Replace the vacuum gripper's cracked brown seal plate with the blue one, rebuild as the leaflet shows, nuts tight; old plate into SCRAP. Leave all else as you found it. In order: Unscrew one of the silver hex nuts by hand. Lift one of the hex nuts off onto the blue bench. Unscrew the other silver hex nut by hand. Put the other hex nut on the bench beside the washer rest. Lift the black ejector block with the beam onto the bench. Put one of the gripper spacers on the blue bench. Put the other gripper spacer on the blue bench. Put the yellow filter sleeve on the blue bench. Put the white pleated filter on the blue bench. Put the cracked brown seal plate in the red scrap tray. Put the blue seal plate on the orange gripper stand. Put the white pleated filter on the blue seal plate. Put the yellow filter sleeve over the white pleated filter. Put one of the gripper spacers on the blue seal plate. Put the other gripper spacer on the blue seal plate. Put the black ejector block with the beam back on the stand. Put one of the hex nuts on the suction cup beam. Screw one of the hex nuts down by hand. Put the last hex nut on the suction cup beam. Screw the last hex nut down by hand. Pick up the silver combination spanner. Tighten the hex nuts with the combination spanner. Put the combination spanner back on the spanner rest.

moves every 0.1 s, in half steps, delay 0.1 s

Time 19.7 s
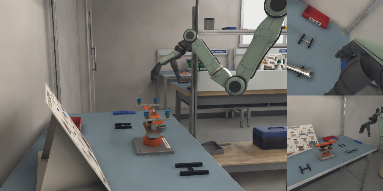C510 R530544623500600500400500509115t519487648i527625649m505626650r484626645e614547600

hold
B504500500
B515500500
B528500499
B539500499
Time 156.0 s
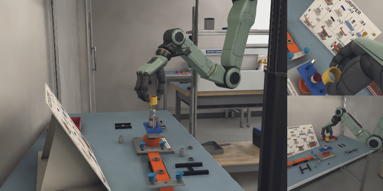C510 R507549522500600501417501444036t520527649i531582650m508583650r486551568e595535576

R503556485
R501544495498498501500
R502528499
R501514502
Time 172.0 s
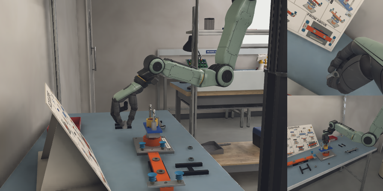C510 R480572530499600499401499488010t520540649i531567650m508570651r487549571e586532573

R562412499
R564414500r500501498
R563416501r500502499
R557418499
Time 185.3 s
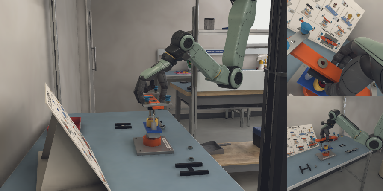C510 R507551518500600501401500488044t519525648i531588650m508588650r487552567e596534572

R503504501
hold
hold
R501496502
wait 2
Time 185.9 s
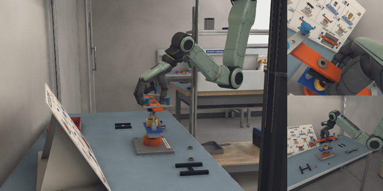C510 R507553518500600501401500488044t519525648i531588650m508588650r487552567e597535572

hold
R500502500
R502510499
R503514501
R501516502
R501520502
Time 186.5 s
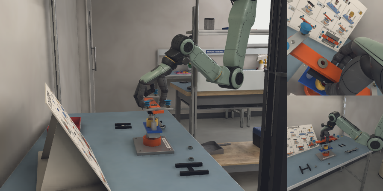C510 R507556518500600501401501488044t519525648i531588650m508588650r487552567e598535573

R500520500
R502518499
R502520499t502520496i498489498m500489497
R501516502t501507499i499496499m500496499
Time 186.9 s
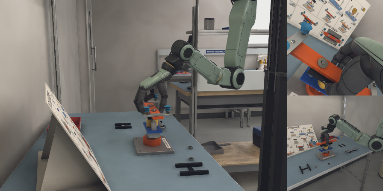C510 R507561518501600501401501488044t519525648i531588650m508588650r487552567e600535574

R501510502t500499500i500501500m500501500
hold
Ri500501500m500501500
Rt500500499i500501500m500501500
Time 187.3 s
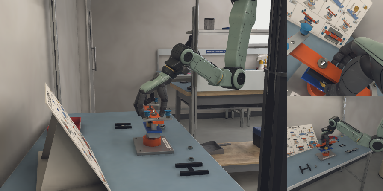C510 R507564518500600501401500488048t519523649i531590650m508590650r487552567e601535575

Rt500497500i500503500m500503500
Rt500492500i500507500m500507500r500498504
Rt500491500i500507500m500507500r500497507
Rt500494500i500504500m500504500r500497508
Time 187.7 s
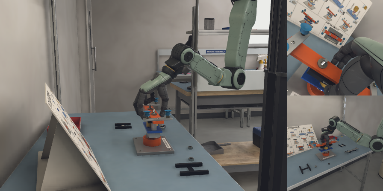C510 R507564518500600501401500488058t519518648i531595650m508595650r487551569e601535575

Rr500498507
Rr500499505
Rt501501500r500500504
R500502500
